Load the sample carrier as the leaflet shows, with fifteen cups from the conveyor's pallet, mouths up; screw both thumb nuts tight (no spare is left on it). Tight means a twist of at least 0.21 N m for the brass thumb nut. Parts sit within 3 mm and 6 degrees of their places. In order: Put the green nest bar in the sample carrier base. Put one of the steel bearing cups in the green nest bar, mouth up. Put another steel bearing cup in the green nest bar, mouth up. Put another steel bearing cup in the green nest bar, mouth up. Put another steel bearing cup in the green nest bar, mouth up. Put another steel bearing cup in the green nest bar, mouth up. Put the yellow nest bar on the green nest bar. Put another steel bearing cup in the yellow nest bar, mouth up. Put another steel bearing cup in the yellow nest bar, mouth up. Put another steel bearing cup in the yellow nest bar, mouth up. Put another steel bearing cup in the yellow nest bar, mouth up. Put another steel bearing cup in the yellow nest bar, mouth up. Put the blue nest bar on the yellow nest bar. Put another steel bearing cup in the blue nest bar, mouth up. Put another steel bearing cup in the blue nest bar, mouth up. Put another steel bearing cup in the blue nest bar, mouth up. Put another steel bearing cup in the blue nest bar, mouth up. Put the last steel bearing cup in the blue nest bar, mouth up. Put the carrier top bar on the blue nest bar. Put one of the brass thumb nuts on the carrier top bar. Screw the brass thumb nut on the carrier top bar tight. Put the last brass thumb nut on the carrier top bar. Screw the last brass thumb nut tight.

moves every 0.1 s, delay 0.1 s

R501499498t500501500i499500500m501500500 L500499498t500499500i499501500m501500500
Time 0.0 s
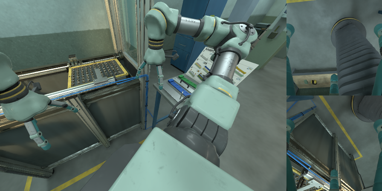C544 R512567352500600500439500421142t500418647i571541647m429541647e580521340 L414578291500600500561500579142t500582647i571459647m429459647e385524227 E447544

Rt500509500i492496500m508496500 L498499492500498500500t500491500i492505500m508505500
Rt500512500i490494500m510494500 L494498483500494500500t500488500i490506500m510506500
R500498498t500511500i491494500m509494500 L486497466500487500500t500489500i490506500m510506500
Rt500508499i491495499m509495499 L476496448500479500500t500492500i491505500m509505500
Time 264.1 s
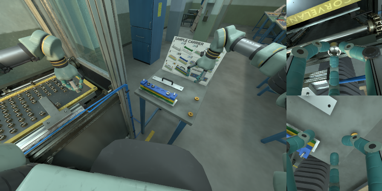C547 R582589370489599508579514441048t500453647i521512647m479513646e606535296 L408589345499600501544499590020t500518646i515491646m485491646e369536285 E508547

L580492454499515500500
L581496455499515500500
L582497455499515500500e533489539
L582498456499515499500
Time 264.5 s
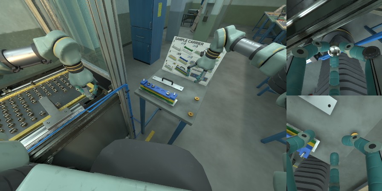C547 R582589370489599508579514441048t500453647i521512647m479513646e606535296 L434587331499600501558500581020t500518646i515491646m485491646e374534292 E508547

L583499461499515499500
L586500473499516499500
L587502490499516499500i494504497m506503498
L587504511499516499500
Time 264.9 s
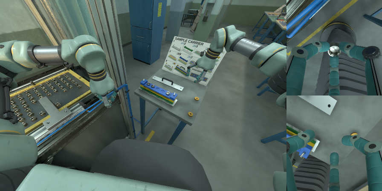C547 R582589370489599508579514441048t500453647i521512647m479513646e605535296 L461587320499600501571500570020t500518646i515491646m485491646e389530307 E508547

L585505527499516499500
L582506537500515499500
L579507542500515499500
L576507547501513499500
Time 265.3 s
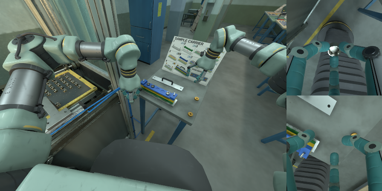C547 R581589370489599508579514441048t500453647i521512647m479513646e605535296 L488589328499600500582501557020t500518646i515491646m485491647e415529321 E508547

L573508551501512499500
L570510555501510499500
L565510556501508499500
L558510554501506500500
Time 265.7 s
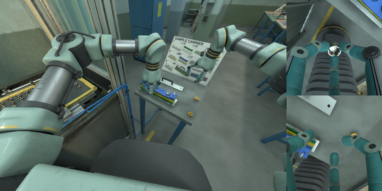C547 R581589369489599508579514441048t500453647i521512647m479513646e605535296 L511592345499600499589501546020t500518646i516491646m485491647e440529327 E508547

L552509551502505499500
L542513543
L532519534502503499500
L519520522
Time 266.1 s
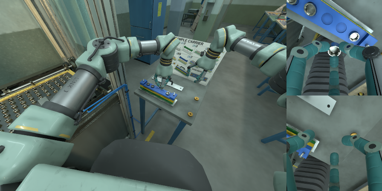C547 R581589369489599508579514441048t500453647i521512647m479513646e605535295 L528596360499600499591501541020t500518646i516491646m485491647e465533325 E508547

L509516512
L502510505
hold
hold
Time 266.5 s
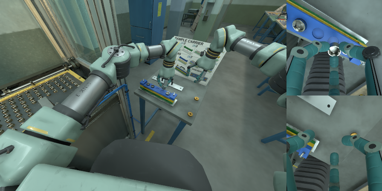C547 R581589369489599508579514441048t500453647i521512647m479513646e605535295 L533601365500600500592500540020t500518646i516491646m485491647e475538323 E508547

hold
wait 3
L496499498
L495499498
L495499498
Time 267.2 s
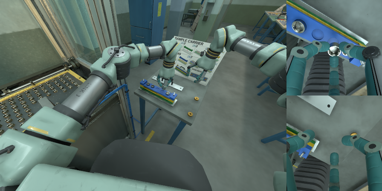C547 R581589369489599508579514441048t500453647i521512647m479513646e605535295 L533602365500600501592500540020t500518646i516491646m485491647e475538323 E508547

hold
hold
hold
L498503496
L498508495
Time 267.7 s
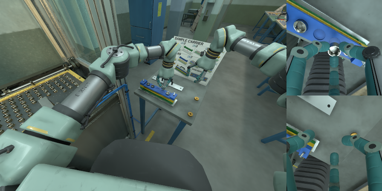C547 R581589369489599508579514441048t500453647i521512647m479513646e605535295 L532602365500600501592500540020t500518646i516491646m485491647e474538323 E508547

L498515494
L498518494
L498517495
L498514497
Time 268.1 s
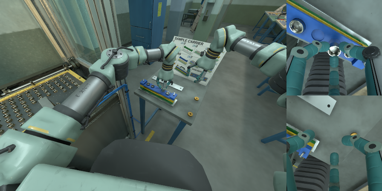C547 R581589369489599508579514441048t500453647i521512647m479513646e605535295 L532606364500600501592500540020t500518646i516491646m485491647e473541324 E508547

L498508498
Li493503497m506504497
L498501498
hold
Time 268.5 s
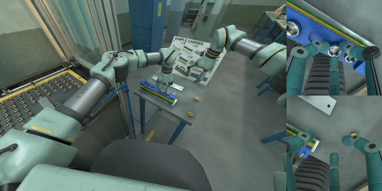C547 R581589369489599508579514441048t500453647i521512647m479513646e605535295 L532610364500600501592500540020t500518646i515491646m485491646e473543324 E508547

hold
L498499498
L498497498
L498498499
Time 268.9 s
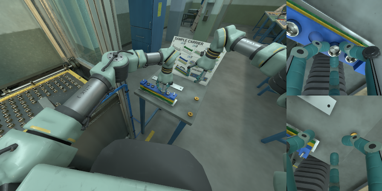C547 R581589369489599508579514441048t500453647i521512647m479513646e605535296 L532610364500600501592500540020t500519646i515491646m485491646e473543324 E508547

L499499499
L499501500
L499503499
hold
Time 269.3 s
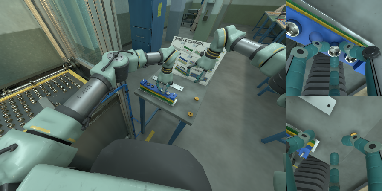C547 R581589369489599508579514441048t500453647i521512647m479513646e605535296 L532610364500600501592500540020t500519646i515491646m485491646e473543324 E508547

hold
hold
L499500498
L499499498
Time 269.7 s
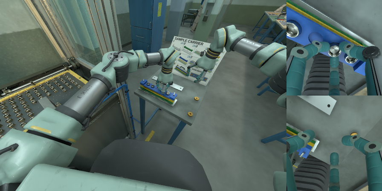C547 R581589370489599508579514441048t500453647i521512647m479513646e605535296 L532610364500600501592500540020t500518646i515491646m485491646e473543324 E508547

hold
L499500499
L499501499i494504497
L499502499
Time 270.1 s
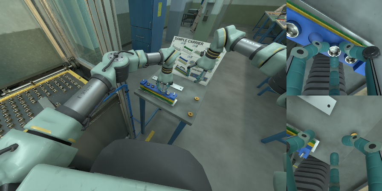C547 R581589369489599508579514441048t500453647i521512647m479513646e605535296 L532610364500600501592500540020t500518646i515491646m484491646e473543324 E508547

hold
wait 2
L498499499
hold
hold
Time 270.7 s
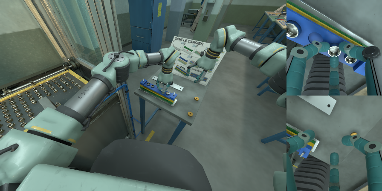C547 R581589370489599508579514441048t500453647i521512647m479513646e605535296 L532610364500600501592500540020t500518646i515491646m484491646e474543324 E508547

hold
L498498498
hold
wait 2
L499499498t500496498i496503498m505502498
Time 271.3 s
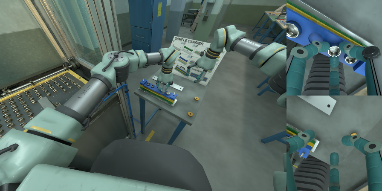C547 R581589369489599508579514441048t500453647i521512647m479513646e605535295 L532610364500600501592500540020t500518646i515491646m484491646e473543324 E508547

L499501498t500499500i499501500m501501500
L499502498t500501500i501500500m499500500
Lt500502500i502499500m498499500
Lt500504500i503498500m496498500
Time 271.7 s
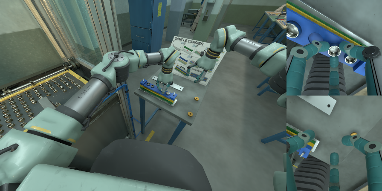C547 R581589369489599508579514441048t500453647i521512647m479513646e605535296 L532610364500600501592500540021t500519647i516491647m484491646e473543324 E508547

Lt500504500i503498500m496498500
Lt500504500i503498500
Lt500504501i504498501m496498501
L498500498t500504501i504498501m496498501
L498491497
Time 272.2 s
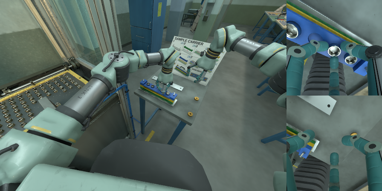C547 R581589369489599508579514441048t500453647i521512647m479513646e605535296 L532610364500600501592500540026t500522646i518489646m482489645e473543324 E508547

L495479495499499500500t500504501i503498501m496498501
L486463486500498500500t500501500m499499500
L474453475500496500500t500499500i500499500
L461459462500493500500i499500500m501501500
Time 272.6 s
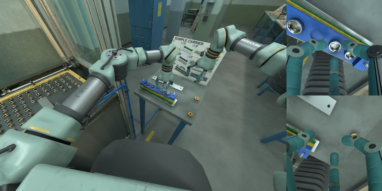C547 R581589369489599508579514441048t500453647i521512647m479513646e605535295 L531605363500600500591500540034t500526647i521488647m478487646e471540324 E508547

L452470454500492500500
L444480447499490500500i500501500
L438484444499489500500
L432487443499488500500
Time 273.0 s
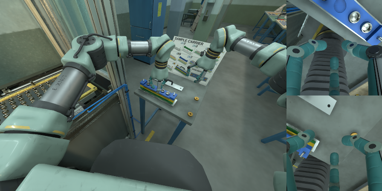C547 R581589369489599508579514441048t500453647i521512647m479513646e605535296 L518594350500600501588499547032t500524647i520488647m479488646e451530327 E508547

L429488444499488500500
L425490446499488500500
L423491449499487501500e424504481
L420492453499487501500e422504474
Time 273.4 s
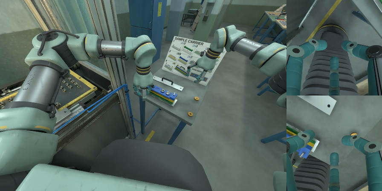C547 R581589369489599508579514441048t500453647i521512647m479513646e605535296 L496590333501600501581499559032t500524647i521488647m479488646e426528324 E508547

L419493458499486501500
L416494470499486501500
L415495485498486500500
L414496505498486500500
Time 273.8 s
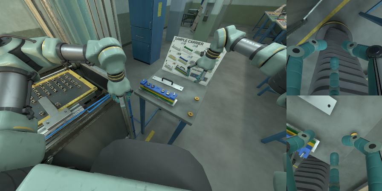C547 R581589369489599508579514441048t500453647i521512647m479513646e605535296 L471588320500600501571499570032t500524647i521488647m479488646e400529314 E508547

L416498522499486500500
L419500533499486501500
L420500539500487501500
L421501541500487501500
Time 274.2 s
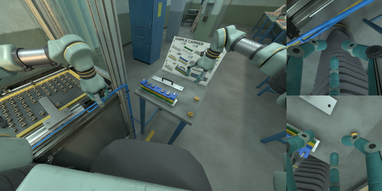C547 R582589370489599508579514441048t500453647i521512647m479513646e606535296 L444587325501600500560500580032t500524647i521488647m479488646e379532297 E508547

L421502542500487501500
L421506541500487501500
L421511541501487501500
L422518540501487501500
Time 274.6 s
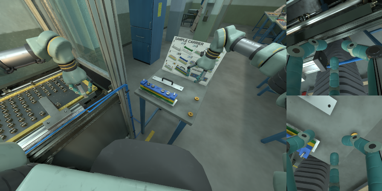C547 R582589370489599508579514441048t500453647i521512647m479513646e605535296 L418588338501600499547500588032t500524647i521488647m479488646e370535287 E508547

L423524539501487501500
L423528538500487502500
L424530537500487502500
L423529528501487502500
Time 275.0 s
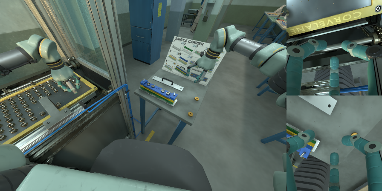C547 R582589370489599508579514441048t500453647i521512647m479513646e606535296 L393596351501600499534500594032t500524647i521488647m479488646e368539285 E508547

L421527514501488501500
L423522490501490501500
L428515465501492501500
L435509446501494501500
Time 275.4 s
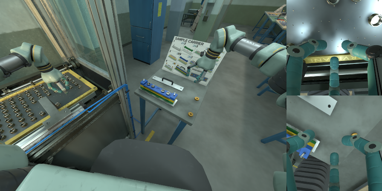C547 R582589369489599508579514441048t500453647i521512647m479513646e606535295 L368605357501600499521501598032t500524647i521488647m479488646e369542286 E508547

L440505435501495501500
L444503432500496501500
L447503432500497501500
L455503441500497501500
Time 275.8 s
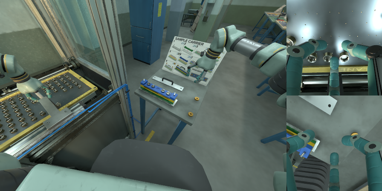C547 R582589370489599508579514441048t500453647i521512647m479513646e606535296 L347608339501600500514500599032t500524647i521488647m479488646e360546269 E508547

L465502454
L478500470
L489499484
hold
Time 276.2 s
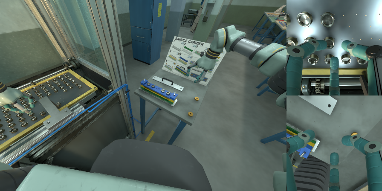C547 R582589370489599508579514441048t500453647i521512647m479513646e606535296 L334609323500600500512500599032t500524647i521488647m479488646e357549256 E508547

hold
hold
hold
L501498498
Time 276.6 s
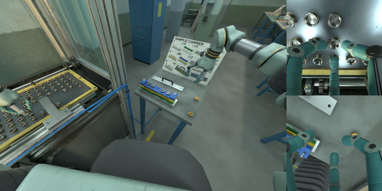C547 R582589370489599508579514441048t500453647i521512647m479513646e606535296 L333609322500600500512500599032t500524647i521488647m479488646e356549254 E508547

hold
L501500498
L501503499
L501509499500499499500
L502513499
L502514499
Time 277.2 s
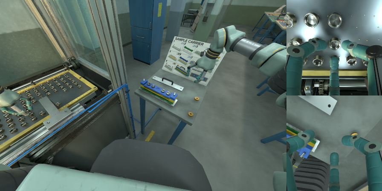C547 R582589370489599508579514441048t500453647i521512647m479513646e606535296 L333611322500600500512500599032t500524647i521488647m479488646e356549255 E508547

L501512499
L501507499
hold
hold
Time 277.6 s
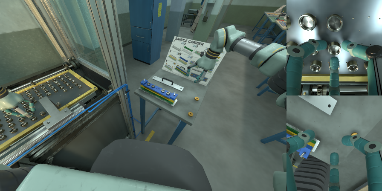C547 R582589370489599508579514441048t500453647i521512647m479513646e606535296 L333615322501600500511500599032t500524647i521488647m479488646e356550255 E508547

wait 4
L503498499
hold
hold
hold
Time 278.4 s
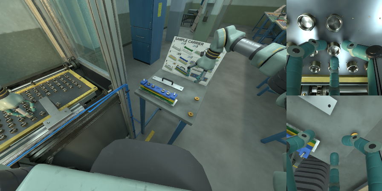C547 R582589370489599508579514441048t500453647i521512647m479513646e606535296 L334616322501600500511500599032t500524647i521488647m479488646e356550255 E508547

hold
Lt500495500i495502500m504502500
hold
Lt500495500i495502500m504502500
Lt500496500i496503500m504502500
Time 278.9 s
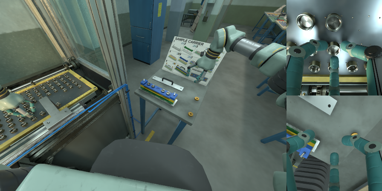C547 R582589370489599508579514441048t500453647i521512647m479513646e606535296 L334616322501600500511500599026t500521647i518489647m481490646e356550255 E508547

Lt500498499i497502498m503501499
Lt500497498i495503497m504502498
Lt500497498
hold
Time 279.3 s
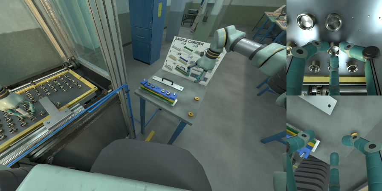C547 R582589370489599508579514441048t500453647i521512647m479513646e606535296 L334616322501600500511500599021t500519646i516490646m484491646e356550255 E508547

L502496499
L502491499m504502498
L502486499t500496499
L501482498i496503498
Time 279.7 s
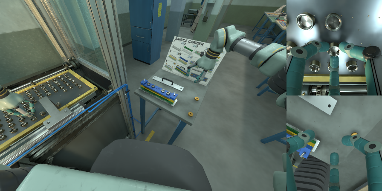C547 R582589370489599508579514441048t500453647i521512647m479513646e606535296 L334615322501600500511500599021t500519646i516490646m484491646e356550255 E508547

L501480498
L501481499
L501484499
hold
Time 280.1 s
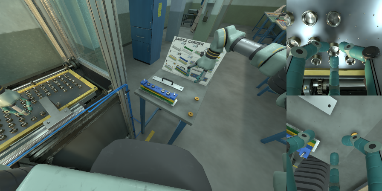C547 R582589370489599508579514441048t500453647i521512647m479513646e606535296 L334610322501600500511500599021t500518646i516490646m484491646e356549254 E508547

hold
hold
hold
L508497507500501501500
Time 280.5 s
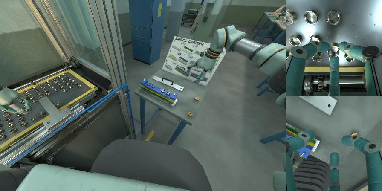C547 R582589370489599508579514441048t500453647i521512647m479513646e606535296 L334608322501600500511500599021t500518646i516490646m484491646e356549254 E508547

L517496518
L531496536500503500500
L542495551500503500500
L551495562500504500500
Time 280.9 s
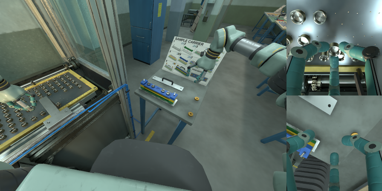C547 R582589370489599508579514441048t500453647i521512647m479513646e606535296 L340607329500600500513500599021t500518646i516490646m484491646e357548259 E508547

L556494566500504500500
L560493565501505500500
L563491560501507500500
L570485542501511500500
